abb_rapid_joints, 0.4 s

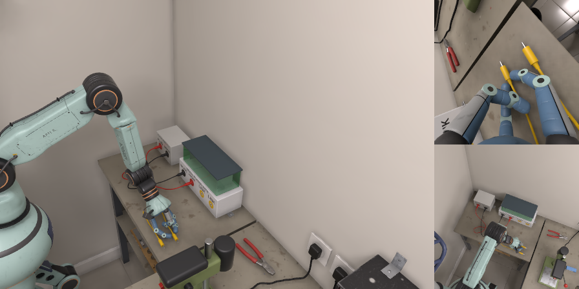R joints 6 50 115 -105 40 -11, 442 -213 17, 20 -65 -73, -21 70 -68, 25, tips 0 29 102, 15 6 146, -15 6 146. Torso joints 280. Camera 50 -990 1047, 48 66 -58, 83 -55 6
MoveAbsJ [6.5,49.6,115.2,-105.3,39.7,-10.7], vmax, fine, tool0;
g_MoveTo 24.9;
Set_thumb [0.0,28.7,101.9];
Set_index [15.3,6.2,146.0];
Set_middle [-14.7,6.4,145.8];
Set_torso [280.4];

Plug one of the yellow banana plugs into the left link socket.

MoveAbsJ [6.6,49.8,114.9,-105.5,39.5,-10.7], vmax, fine, tool0;
g_MoveTo 31.1;
Set_thumb [0.0,28.2,102.5];
Set_index [13.8,15.9,148.1];
Set_middle [-15.4,15.3,148.8];
